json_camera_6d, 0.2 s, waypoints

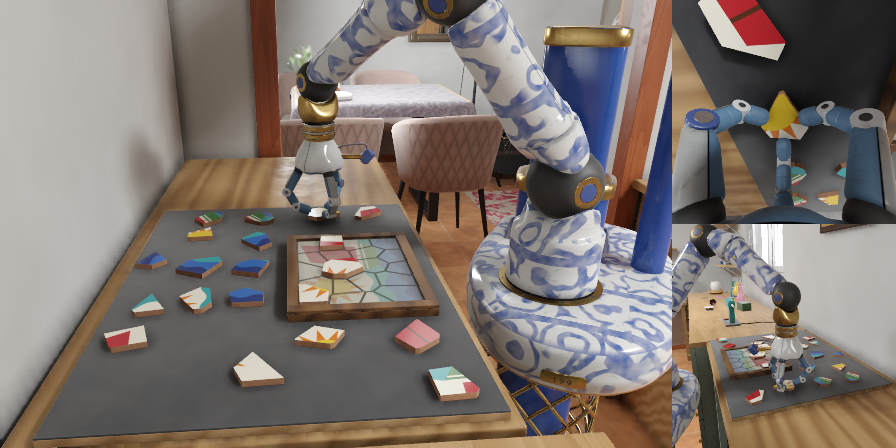R -30 -20 1077, 1 93 38, -56 32 -77, 36, tips 0 -27 132, 22 13 132, -22 13 132. Base. Camera 407, 0 -93 -37
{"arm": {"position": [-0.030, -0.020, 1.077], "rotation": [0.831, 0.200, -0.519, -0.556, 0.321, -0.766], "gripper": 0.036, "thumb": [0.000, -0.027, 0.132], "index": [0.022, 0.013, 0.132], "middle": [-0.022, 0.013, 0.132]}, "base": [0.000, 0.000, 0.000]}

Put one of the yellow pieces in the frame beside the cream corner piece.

{"arm": {"position": [-0.030, -0.032, 1.059], "rotation": [0.827, 0.201, -0.525, -0.562, 0.320, -0.763], "gripper": 0.021, "thumb": [0.000, -0.022, 0.131], "index": [0.017, 0.010, 0.130], "middle": [-0.017, 0.009, 0.130]}, "base": [0.000, 0.000, 0.000]}
